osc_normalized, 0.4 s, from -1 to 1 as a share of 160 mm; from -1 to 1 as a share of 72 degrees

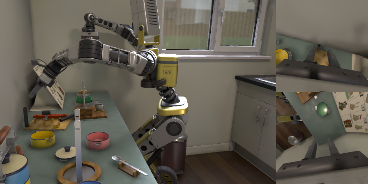R 459 -220 342, 0 0 -100, 99 13 0, 36. L 557 329 168, 59 27 -76, 42 -91 1, 38. Base. Camera -85 1312 465, 13 -96 -25, -99 -14 3

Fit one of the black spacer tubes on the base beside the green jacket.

[0.000, 0.000, 0.000, 0.000, 0.000, 0.000, 0.35, 0.135, 0.116, -0.163, 0.019, -0.021, -0.053, 0.31, 0.000, 0.000, 0.000]
